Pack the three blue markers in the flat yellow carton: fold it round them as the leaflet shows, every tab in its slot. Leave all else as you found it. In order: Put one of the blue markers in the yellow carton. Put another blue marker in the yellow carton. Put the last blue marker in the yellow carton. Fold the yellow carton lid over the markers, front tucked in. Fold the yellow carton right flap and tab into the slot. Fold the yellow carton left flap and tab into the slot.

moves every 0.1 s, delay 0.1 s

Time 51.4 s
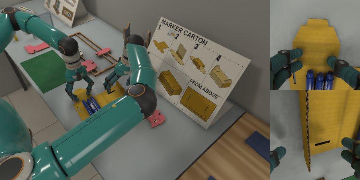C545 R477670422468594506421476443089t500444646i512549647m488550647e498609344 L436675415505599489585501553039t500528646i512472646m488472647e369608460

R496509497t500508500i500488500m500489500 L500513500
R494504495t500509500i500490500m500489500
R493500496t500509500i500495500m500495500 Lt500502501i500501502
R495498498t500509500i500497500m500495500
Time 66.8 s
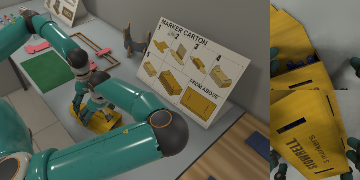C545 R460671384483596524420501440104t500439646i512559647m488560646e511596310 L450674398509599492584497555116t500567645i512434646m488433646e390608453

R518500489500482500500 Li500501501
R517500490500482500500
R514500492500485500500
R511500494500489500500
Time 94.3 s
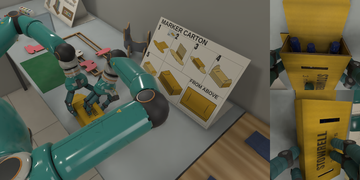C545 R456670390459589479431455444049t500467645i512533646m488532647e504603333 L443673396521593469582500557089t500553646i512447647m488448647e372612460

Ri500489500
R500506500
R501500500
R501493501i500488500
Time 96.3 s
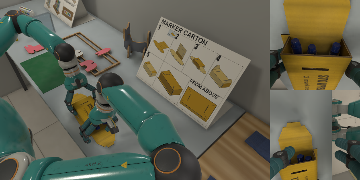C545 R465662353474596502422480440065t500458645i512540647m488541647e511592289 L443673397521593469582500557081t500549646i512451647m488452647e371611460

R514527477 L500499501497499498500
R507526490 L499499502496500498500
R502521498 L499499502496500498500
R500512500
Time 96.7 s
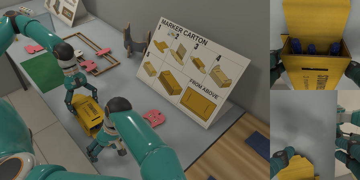C545 R469673344474597503422481440066t500458645i512541646m488541647e511598274 L442672397524591465582500557080t500549646i512451647m488452647e369612460

hold
hold
hold
R497498502t500498501
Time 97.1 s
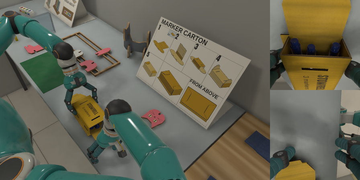C545 R470674345475597504422482440065t500459645i512541646m488541647e511599275 L442672397525590464582501557080t500549646i512451647m488452647e367612460

R495495503499499501500
R496495505e500494509
R497497505e500494508
R497499504t500501500e501499506 L501500498502500501500
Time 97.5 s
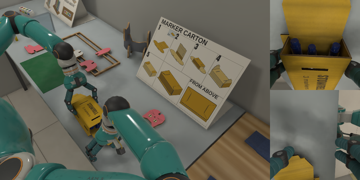C545 R468672346474597503423481439067t500457646i512541646m488541647e511597277 L442672397525590464582501557080t500549646i512451647m488452647e367612460

R497499503 L502501497504500502500
R498498503 L502503497504500502500
R498497504 L502504497502500502500
R497497505
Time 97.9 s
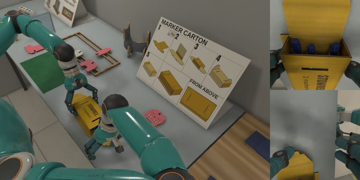C545 R467672347474597502422481440066t500458646i512541646m488541647e512597279 L443673396522592469582500557080t500549646i512451647m488452647e371611460

R496498505 L502502497
R496498506
R496499506
R496501506
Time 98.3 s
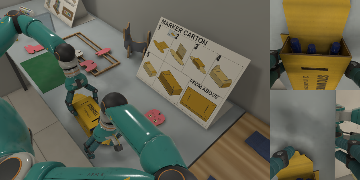C545 R467671348475597502421481441066t500458646i512541646m488541647e512596280 L443673396521593469582500557080t500549645i512451647m488452647e372611460

R496502506
R496503506 L501502498
R497504505 L500502500500500500500
R497505504501499500500
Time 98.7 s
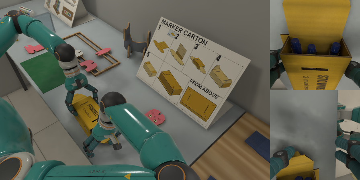C545 R466672349474597502422481440066t500458646i512541646m488541647e512597283 L443673396521593469582500557080t500549645i512451647m488452647e372611460

R497505504 L499502501
R497504504
hold
hold
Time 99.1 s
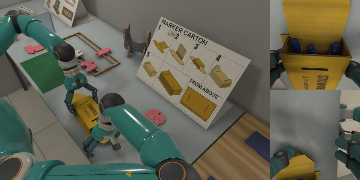C545 R465674350475597503422482441065t500459645i512541646m488541647e513598284 L442673397521593469582500557080t500549645i512451647m488452647e371611460

R498500502t500499500
R499496501
R501491499
R505492494 L501500499498500498500
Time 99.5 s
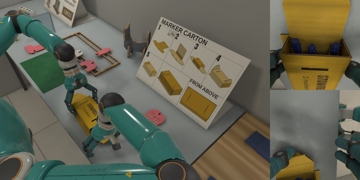C545 R465673350475597503422481440066t500458645i512541646m488541647e512597284 L442673397521593469582500557080t500549645i512451647m488452647e371611460

R507496490 L500498500496500497500
R506503491 L499498501496500497500
R504509494 L499498502496500497500
R502507497 L499499502497500498500
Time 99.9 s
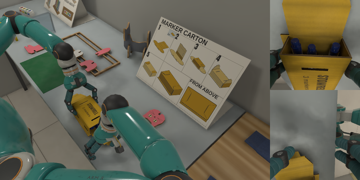C545 R468672346475597503423481440066t500458645i512541646m488541647e512597278 L442672397525590464582500557080t500549645i512451647m488452647e368612460

hold
L500500500
hold
hold
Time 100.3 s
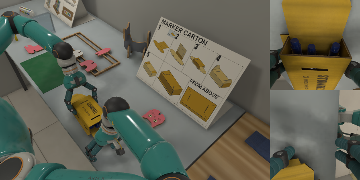C545 R468673346474597503423481440066t500458645i512541647m488541647e512598278 L442672397526589463582500557080t500549645i512451647m488452647e366613461

hold
R503499501505501501500t500497500i500503500m500503500
R506497502511502502500
R509494502516503503500
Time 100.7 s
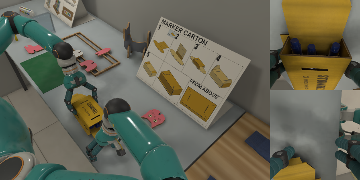C545 R469673346474596508422484439068t500457645i512542647m488542647e511598276 L442672397526589463582500557080t500549645i512451647m488452647e366613461

R512493503520504504500
R512493504523504504500 L500500500499500499500
R512492505524504504500 L499500500497500498500
R510493506522504505500 L499499501496500498500
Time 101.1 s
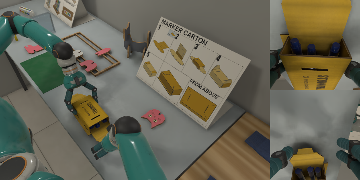C545 R474670348470587538419499441071t500455645i512543646m488543647e504599257 L442672397527588462582500557080t500549645i512451647m488452647e366613461

R506495508520504505500 L499499502496500497500
R500497512515503505500 L499499502497500497500
R494498514510501505500 L499499501497500498500
R492499513507500505500
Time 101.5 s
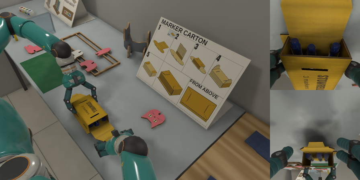C545 R475667353467572561417508445071t500455645i512543646m488543647e498599247 L442672397530585457582500557080t500549645i512451647m488452647e362614461

R493500510505500504500
R495500506503500503500
hold
hold
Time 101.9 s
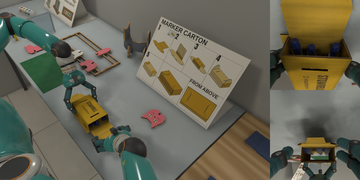C545 R473667357463566565416507446071t500455645i512543646m488543647e500600249 L442672398530585456582500557080t500549645i512451647m488452647e361614461

hold
R505505505500502500500
R510509509500503500500
R512507510
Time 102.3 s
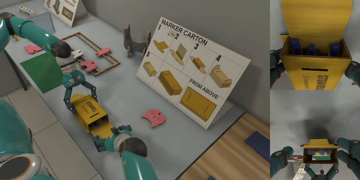C545 R474668358464566566415507447071t500455645i512543646m488543647e501601250 L442672397530585456582500557080t500549645i512451647m488452647e361614461

R512503510
R511500509
R510499507
R506500504
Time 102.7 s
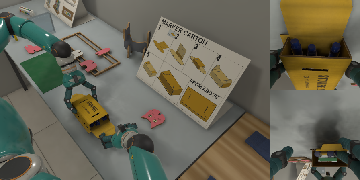C545 R479670362465566566415507448073t500455645i512545646m488544646e503602254 L442672398530585457581500558080t500549645i512452647m488452647e361614461

R503500502i500497500
hold
Ri500496500
Ri500495500m500498500
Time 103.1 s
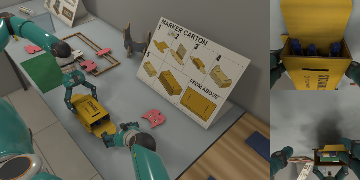C545 R480670363465566566415507448073t500455645i512546646m488545646e504602255 L442672398531585457581500559080t500550645i512452647m488453647e361614461

R500499498
R497495489i500494500
R496491479
R499491474i500495500
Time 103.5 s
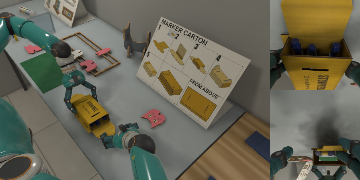C545 R479668360465566566415507448071t500455645i512543647m488543646e502601253 L442672398530585456581501558080t500550645i512452647m488453647e361614461

R503494476501500501500
R503498486i500502500m500501500
R501500496
Ri500503500
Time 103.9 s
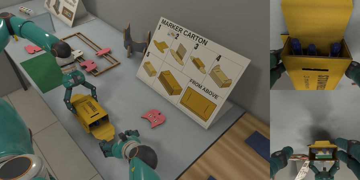C545 R480666351465565567415507448070t500455645i512541646m488543646e495599243 L442672397530585456582501557080t500550645i512452647m488452647e361614461

hold
R500500500501499499500t500504500i500495500m500496500
R499500499505493494500t500512500i500488500m500488500
R499500499509487488500t500512500i500488500m500488500
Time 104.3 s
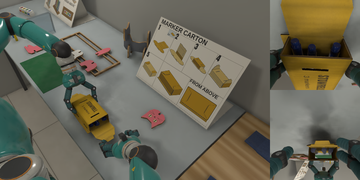C545 R480666352464565567416509447068t500457645i512541647m488542646e495599243 L442672398530585456582501557080t500550645i512452647m488452647e361614461

R499501498513480482500t500512500i500488500m500488500
R499501498516475477500t500512500i500488500m500488500
R498501498517473475500t500502500i500498500m500498500
R497502499517473475500t500507498i500495499m500494499
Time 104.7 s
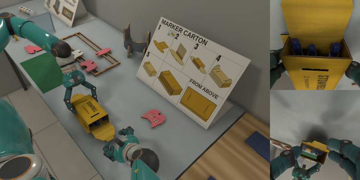C545 R479666351462563568444543429038t500472646i512526647m488527647e495599243 L442672398530585456582501557080t500550645i512452647m488452647e361614461

R497503501518473475500t500501500i500499500m500499500
R496505502518472475500t500507499i500495499m500495499
R495506502517473475500t500501501i500498501m500498501
R494506503517474476500t500502500i500498500m500498500
